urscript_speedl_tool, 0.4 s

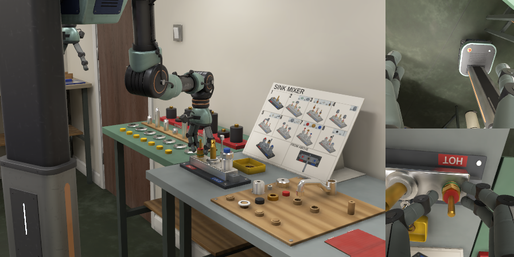R 27 466 1591, 1 100 0, -64 1 77, 31, tips 0 -25 145, 12 24 146, -12 23 146. L -475 209 1870, 0 100 0, 87 0 -50, 126, tips 0 75 145, 12 -74 147, -12 -74 147. Base. Camera 531, 0 24 97, 100 0 0

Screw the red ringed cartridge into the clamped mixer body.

speedl(in_tool([0.001, 0.001, 0.002, 0.00, 0.00, -0.03]), a=5) # right
rq_move(204) # right
set_thumb([0.000, 0.009, 0.000]) # right
set_index([0.000, -0.011, 0.000]) # right
set_middle([0.000, -0.010, 0.000]) # right
speedl(in_tool([0.000, 0.000, 0.000, 0.00, 0.00, 0.00]), a=5) # left
rq_move(0) # left
set_thumb([0.000, 0.000, 0.000]) # left
set_index([0.000, 0.000, 0.000]) # left
set_middle([0.000, 0.000, 0.000]) # left
set_base([0.000, 0.000, 0.000])
